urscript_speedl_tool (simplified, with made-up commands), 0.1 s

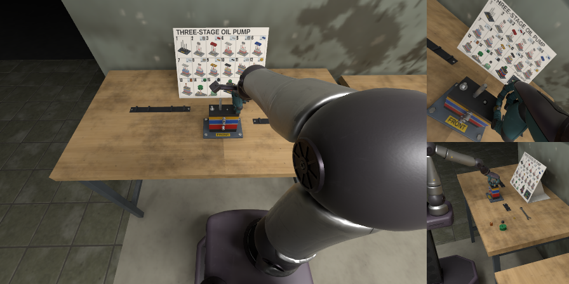R 89 476 492, 0 100 0, -2 0 100, 2, tips 17 35 106, 21 58 108, 7 45 69, -10 42 62, -22 40 56. Camera 594, 0 82 57, 100 0 0

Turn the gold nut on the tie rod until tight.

speedl(in_tool([0.000, 0.000, 0.000, 0.00, 0.00, 0.00]), a=5)
rq_move(254)
set_thumb([0.000, 0.000, 0.000])
set_index([0.000, 0.000, 0.000])
set_middle([0.000, 0.000, 0.000])
set_ring([0.000, 0.000, 0.000])
set_little([0.000, 0.000, 0.000])
